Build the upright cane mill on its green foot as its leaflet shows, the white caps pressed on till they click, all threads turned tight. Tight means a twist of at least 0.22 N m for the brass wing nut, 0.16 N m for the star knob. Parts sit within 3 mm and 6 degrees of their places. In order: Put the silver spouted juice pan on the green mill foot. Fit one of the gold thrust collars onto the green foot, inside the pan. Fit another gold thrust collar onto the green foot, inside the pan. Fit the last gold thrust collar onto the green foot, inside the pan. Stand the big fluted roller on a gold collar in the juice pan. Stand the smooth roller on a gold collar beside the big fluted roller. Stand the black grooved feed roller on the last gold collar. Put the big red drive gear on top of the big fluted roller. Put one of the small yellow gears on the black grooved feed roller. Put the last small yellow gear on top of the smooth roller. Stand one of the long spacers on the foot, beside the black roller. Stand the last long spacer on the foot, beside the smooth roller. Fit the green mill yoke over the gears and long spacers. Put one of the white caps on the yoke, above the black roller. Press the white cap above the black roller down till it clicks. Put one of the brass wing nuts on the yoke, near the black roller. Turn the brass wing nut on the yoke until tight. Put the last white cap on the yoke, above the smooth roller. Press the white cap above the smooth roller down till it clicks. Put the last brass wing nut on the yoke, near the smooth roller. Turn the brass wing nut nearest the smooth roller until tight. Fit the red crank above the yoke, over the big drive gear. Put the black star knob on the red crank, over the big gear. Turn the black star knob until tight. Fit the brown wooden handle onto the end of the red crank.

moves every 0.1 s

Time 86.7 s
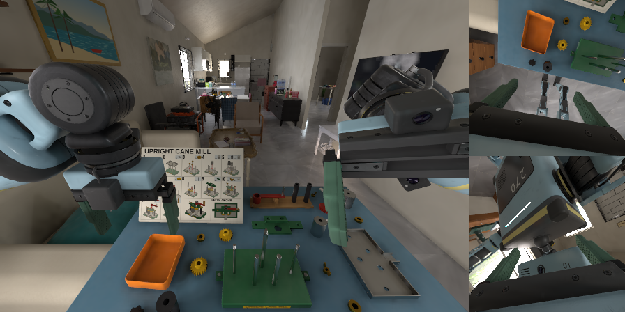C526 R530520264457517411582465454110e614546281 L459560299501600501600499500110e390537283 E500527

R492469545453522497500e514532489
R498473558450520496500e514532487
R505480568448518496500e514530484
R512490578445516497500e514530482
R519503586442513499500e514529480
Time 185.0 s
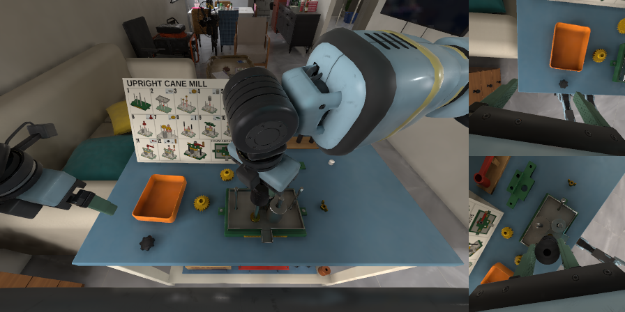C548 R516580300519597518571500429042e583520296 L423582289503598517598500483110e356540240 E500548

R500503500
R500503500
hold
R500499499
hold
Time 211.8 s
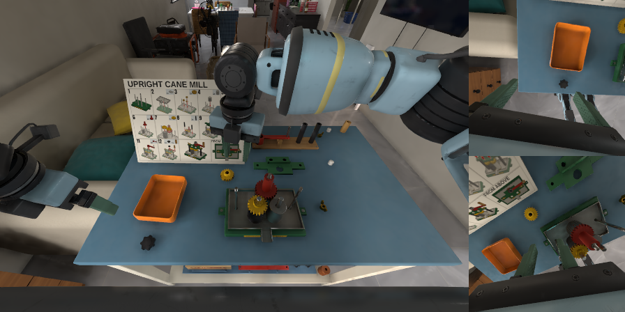C548 R501585326500600499595500469040e574527300 L423583290503598517598500483110e356540240 E500548

R488538522501508501500
R489542520501508500500
R490542520501508500500e481522504
R490541519500509500500e481521502
R490538518500508500500e480521501
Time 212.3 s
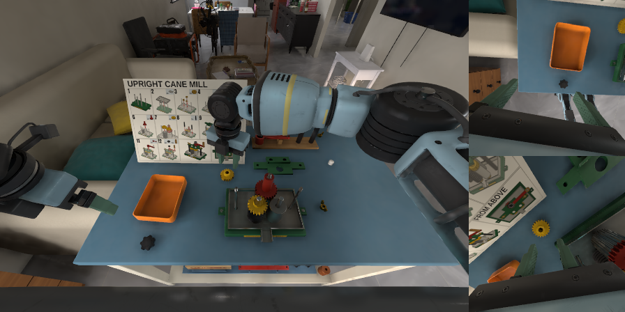C548 R495607336500600499589499455040e564539302 L423583290503598517598500483110e356540240 E500548

R492529514501506500500
R495520508501504500500
R498508504
R500503501
hold
hold
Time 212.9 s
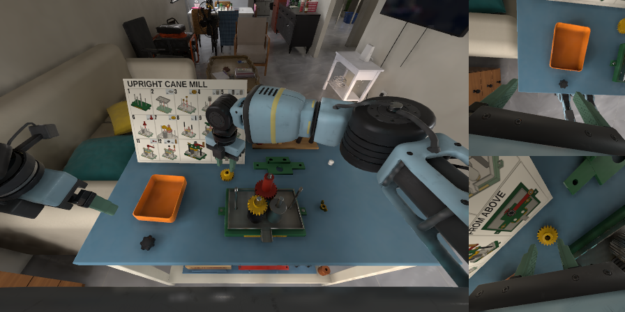C548 R493614340500600500587500451040e559544302 L423583289503598517598500483110e356540240 E500548

hold
R501505500
R502512501
R502518501
R501521501
R500518500
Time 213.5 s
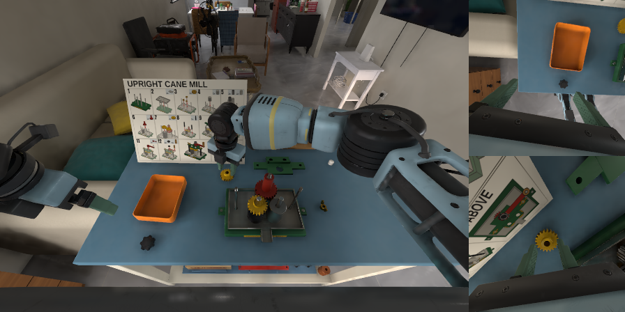C548 R494621340500600500587500451040e559549302 L423583289503598517598500483110e356540240 E500548

R500511500
R500505500
hold
hold
R500500500500501500460
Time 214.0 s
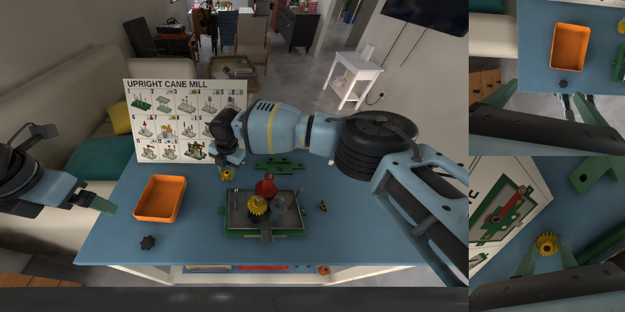C548 R494624340500600500587500451040e558550302 L423583289503598517598500483110e356540240 E500548

hold
hold
hold
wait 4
R500494499500499500500
R501486499500498500500
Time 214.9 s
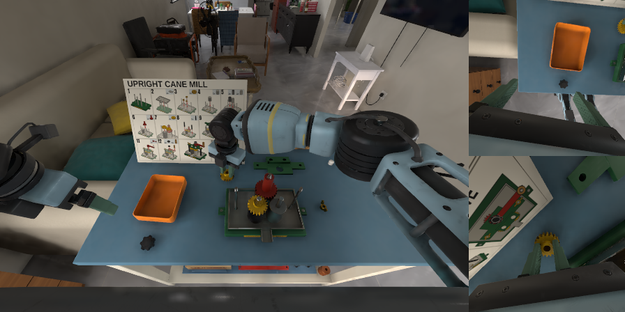C548 R494623340500600500587500450023e559550302 L423583289503598517598500483110e356540240 E500548

R503474497500495501500e510482501
R507465493500491501500
R510459489500486500500
R512458486500482500500
R513458485500480500500
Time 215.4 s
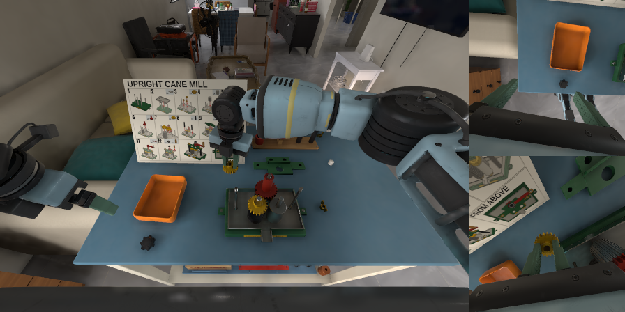C548 R498605335499600501595501469023e567539302 L423583289503598517598500483110e356540240 E500548

R513457485500480500500e518475497
R513457485500480499500e517473495
R513458484500480500500
R513459484500480500500
R515462484500481500500
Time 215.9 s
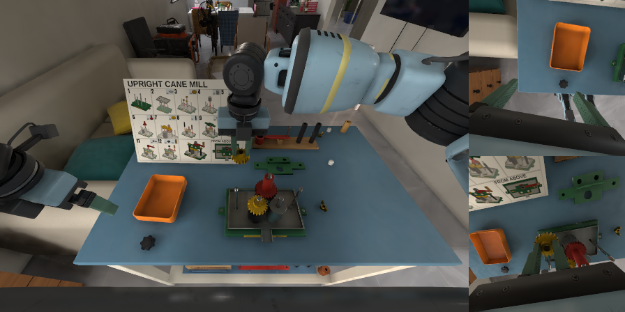C548 R505582327499600501600501507023e578527299 L423583289503598517598500483110e356540240 E500548

R518469480500481500500
R521479475500480500500
R525489470500480499500e529493490
R529496467500480499500e533496488
R530499465499480500500e535501487
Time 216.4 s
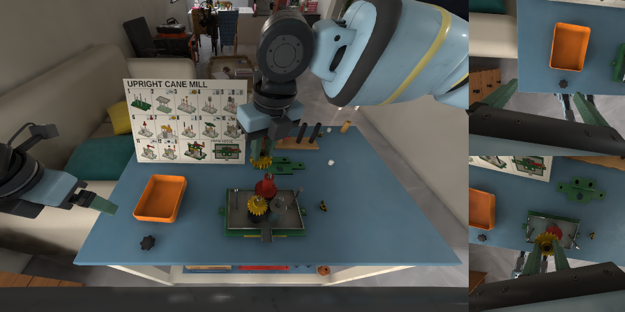C548 R517572313500600501590500543023e592522294 L423583289503598517598500483110e356540240 E500548

R529502466499481500500e533504486
R524509472500482500500
R518516478500482500500
R510523488500484500500
R504526496500488500500
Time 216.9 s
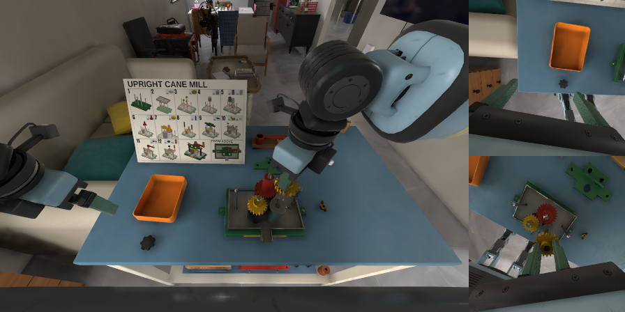C548 R529578299499600500570500571023e606527289 L423583290503598517598500483110e356540240 E500548

R500521499499493500500
R499513500
hold
R500501500
R500500500501500500500
